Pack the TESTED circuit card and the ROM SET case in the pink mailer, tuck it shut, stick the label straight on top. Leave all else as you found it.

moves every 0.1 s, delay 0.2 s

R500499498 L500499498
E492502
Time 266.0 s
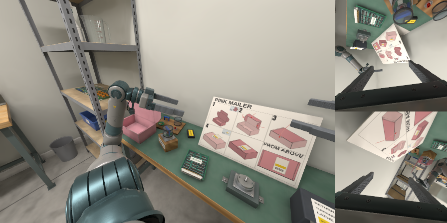C528 R617548334450507586419532450128e625606225 L518559366595532505493506600128e427618361 E558527

E471507
E441515
R499499499 E408523
E379531
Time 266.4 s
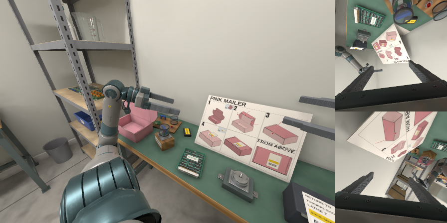C529 R610548341445507583423532446128e625605232 L509558367594532511487506599128e419617356 E554528

E358536
E346539
E346539
E356536
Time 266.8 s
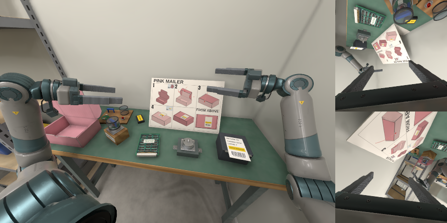C537 R541545380411507546459532415128e607602291 L441556354577532555440506580128e368614300 E525535

E377531
E406523
E441515
hold
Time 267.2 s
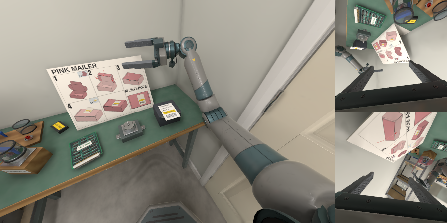C545 R449542376401507488514532406128e553599340 L381552298533532589406506533128e350611213 E491544

hold
hold
hold
hold
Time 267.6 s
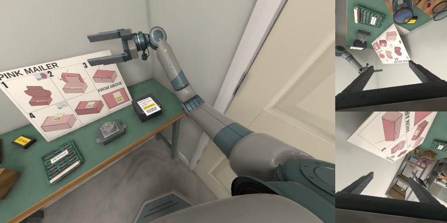C547 R428541367404507473527532409128e536598347 L372552280520532593402506518128e354610191 E482546

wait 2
R502497499 L501497499
R502494499e499496500 L501494499e500496500
R502490499e499491500 L501490499e500492500
R502485499e499486500 L501485499e501487500
R501481499e499482500 L501481499e501483500
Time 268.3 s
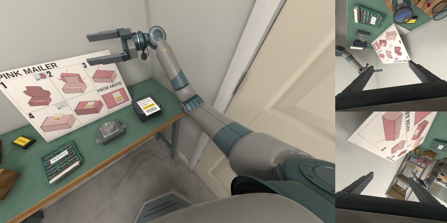C547 R428540367404507473528532409128e536598347 L371551280519531593402506518128e354610191 E482546

R501477499e499477500 L501476499e500478500
R501472499e499473500 L502472499e499474500
R502468499e499470501 L502468499e498469500
R502466500e499468501 L502467499e498468500
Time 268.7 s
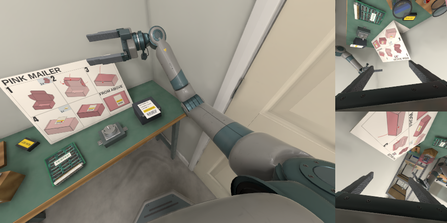C547 R428540367404507473528532409128e536599347 L371551279519531593402506518128e354611191 E482546

R502467500e499469501 L502467499e498469500
R501470500e499471500 L501469499e499471500
R501471499e499472500 L501471499e500472500
R501471499e499472500 L501471500e500473500
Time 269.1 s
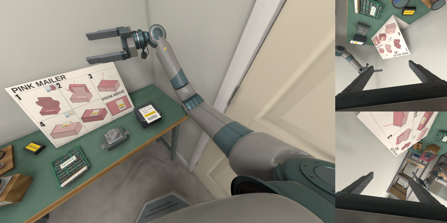C547 R428539367404507473528532409128e536598348 L372550279519532593402506518128e353610191 E482546

R502471499e499472500 L502471499e500472500
R502472499e499473499 L502472499e501473500
R502471499e499472499 L502471499e501473500
R502470499e499471500 L502470499e501472500
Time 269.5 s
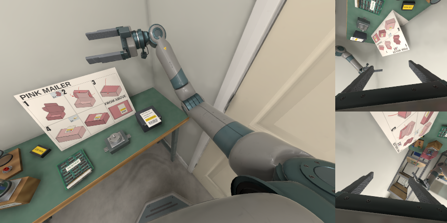C547 R428539367404507473528532409128e536598348 L371550279519532593402506518128e353609191 E482546

R501469499e499470500 L501469499e500470500
R501470499e499471500 L501470499e500471500
R502471499e499472500 L501471499e500472501
R502472499e499473500 L502472499e500473501
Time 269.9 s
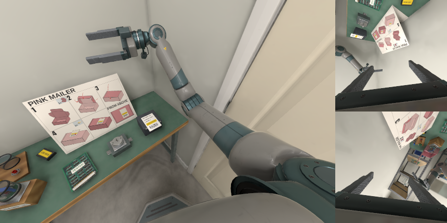C547 R428539367404507473528532409128e536598348 L371550279519532593402506518128e353610191 E482546

R502472499e499473500 L502472500e500474501
R502472499e499473500 L502472500e500474500
R502472499e499473500 L502472499e500474500
R502472499e499473500 L502472499e500474500
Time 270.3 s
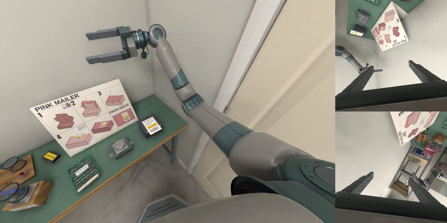C547 R428539367404507473528532409128e536598348 L371550279519532593402506518128e353610191 E482546

R501472499e499473500 L502472499e501474500
R501471499e499472500 L502471499e500472500
R501471499e499472500 L501471499e500473500
R502472499e499473500 L501472499e501474500
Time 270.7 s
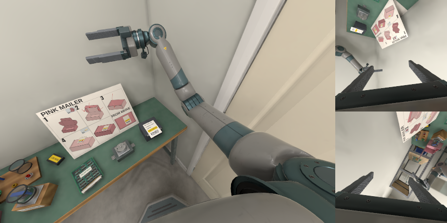C547 R428539367404507473528532409128e536598348 L372550279519531593402506518128e353609191 E482546

R502472499e499472500 L501472499e501473500
R502471499e499472500 L502471499e501473500
R502471499e499472500 L502470499e500472500
R502471499e499472500 L502471499e500472500
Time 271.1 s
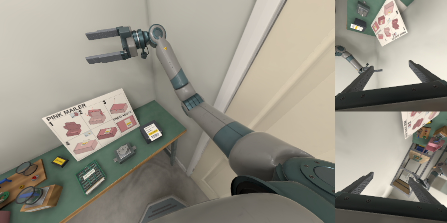C547 R428539367404507473528532409128e536598348 L371550279519532593402506518128e353610191 E482546

R502472499e499472500 L502471499e500473500
R502471499e499472500 L502471499e500473500
R502471499e498472500 L502471499e500473500
R502472499e498473500 L502472499e500474500
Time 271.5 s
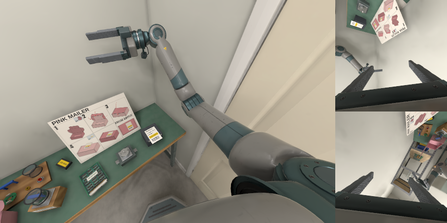C547 R428539367404507473528532409128e536598348 L372550279519532593402506518128e353610190 E482546

R502473499e498474499 L502473499e501475500
R501472499e499473500 L502472499e501474500
R501472499e499472500 L502472499e501474501
R502473499e499473499 L502473499e502475501
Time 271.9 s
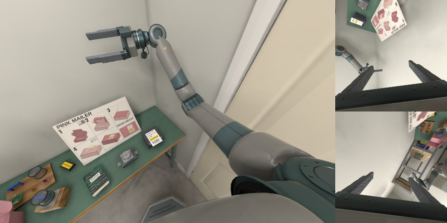C547 R428539367404507473528532409128e536598347 L372550279519531593402506518128e353609190 E482546

R502477499e500476498 L502477499e504479501
R502482499e500481498 L501481499e504483500
R502487499 L501487499e502488500
R502492499 L501491499e500493501
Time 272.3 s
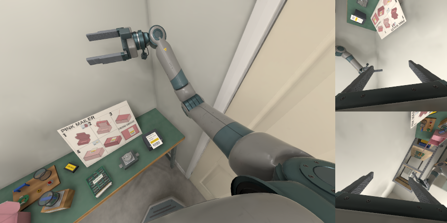C547 R428540367404507473528532409128e536599347 L372551279519531593402506518128e354611191 E482546

Le499496501
hold
L502498499
hold
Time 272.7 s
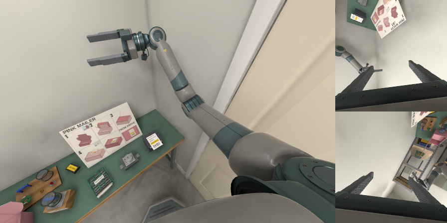C547 R428541367404507473528532409128e536598347 L371552279519532593402506518128e354611191 E482546

hold
R502509478495494501500 L496497502494503498500
R502521458490488502500 L489497504488505495500
R501531441486483503500 L484496507483507492500
R502533436485481504500 L483497508481508491500
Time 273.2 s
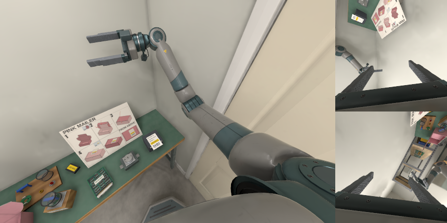C547 R428542364405506471530530409128e536599347 L371551280521534592402508519128e354610191 E482546

R505532437484481505500e486548466 L484497511481508491500
R510529440483481505500e487547464 L485498514481509491500
R514525445482482506500 L488500518481509491500
R518522449482482506500 L491503522482510490500
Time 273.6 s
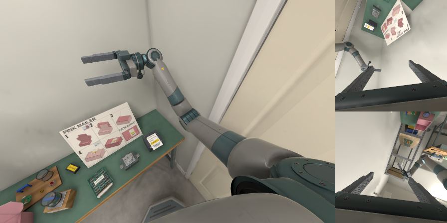C547 R428553345412496452547517413128e534613338 L365551283533549580406522525128e347594189 E482546

R521520454481483506500 L495509529483510489500
R523519458481484506500 L499515535485510488500
R526517463480486506500 L502523541488509487500
R528516467479487505500 L506530543491508487500
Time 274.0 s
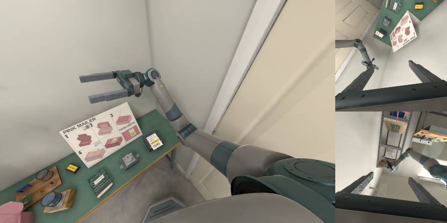C547 R433561329424479439562503421128e531628326 L362553291548560564413538530128e342575188 E482546

R531515471478487505500 L510538543495506487500
R533514475478488505500 L513543541498503487500
R535513479478488505500e505532450 L514549538501500487500
R536513483478489505500e506530449 L515552534503498488494
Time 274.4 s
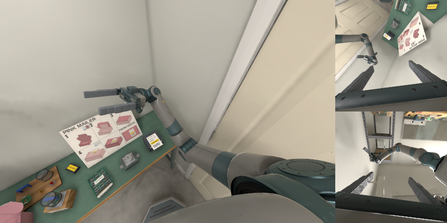C547 R441566318434460436572490432128e532641312 L364563305563558552423554534128e340554191 E482546

R536513487477490505500e508527449 L514555530506494488500
R537514491477491505500 L513557526507491488481
R537514494476491504500 L511558522508487489500
R538514497476491504500 L509557517508484490500
